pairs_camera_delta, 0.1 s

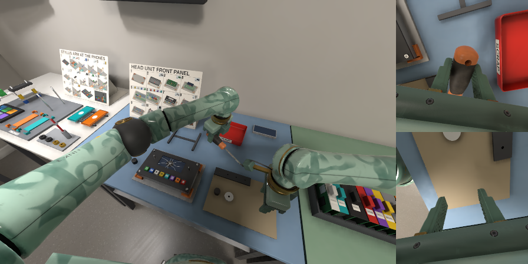R 209 214 449, 0 70 72, 35 -67 65, 52. L 67 23 610, -9 60 80, 75 -49 45, 32. Base. Camera 569, 0 -69 -72

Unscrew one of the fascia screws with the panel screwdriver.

R: position x=+0 y=+0 z=+0 rotation rx=+0.1 ry=+0.0 rz=+0.0 | L: position x=-6 y=-25 z=-12 rotation rx=+7.2 ry=+7.5 rz=+15.1 grip=-32 | base forward=+0 left=+0 turn_left=+0.0
